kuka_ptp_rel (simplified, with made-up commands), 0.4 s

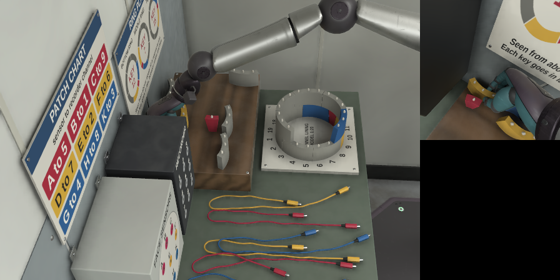R joints 8 79 40 36 -30 33 7, 840 121 46, 1 26 -97, 99 10 4, 4, tips 15 32 124, 16 58 125, 6 44 72, -10 41 64, -22 39 58. Torso joints 704. Base. Camera 522 1101 1064, 13 -69 -71, -99 -12 -7

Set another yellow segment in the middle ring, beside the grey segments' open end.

PTP_REL {A1 0.16, A2 -2.64, A3 -0.01, A4 0.79, A5 0.05, A6 1.78, A7 1.15}
GRIP(0.0)
SET_thumb({thumb_x 0.0, thumb_y 1.3, thumb_z -0.2})
SET_middle({middle_x 0.0, middle_y 0.2, middle_z -2.7})
SET_ring({ring_x 0.1, ring_y 0.0, ring_z -3.2})
SET_little({little_x 0.8, little_y 1.0, little_z -1.5})
